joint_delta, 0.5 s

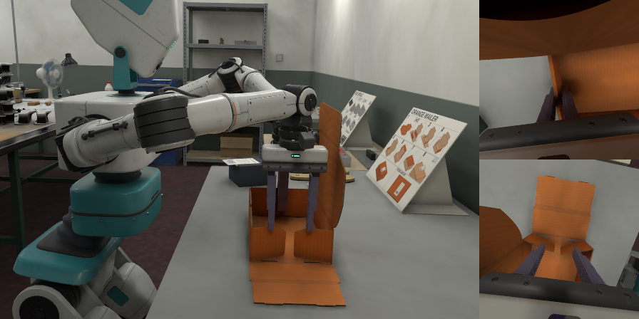R joints 112 45 -102 93 -74 93 -46, 483 -238 85, 0 0 -100, -100 -4 0, 69. L joints 118 4 -119 79 -58 77 -115, 476 28 37, 0 9 -100, 4 -99 -9, 14. Torso joints 211. Base. Camera 418 -1122 421, -5 97 -22, 100 6 2

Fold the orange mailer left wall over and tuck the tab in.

R484502490505491483499498 L480477487481493501501494 T497 B500500500
